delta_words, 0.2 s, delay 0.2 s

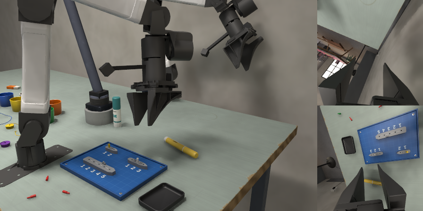R -37 247 616, 3 95 -32, -75 24 62, 40. L 277 192 965, 37 73 -58, 63 26 73, 75. Camera 361, 0 32 95, 100 0 0

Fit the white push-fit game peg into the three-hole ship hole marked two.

done
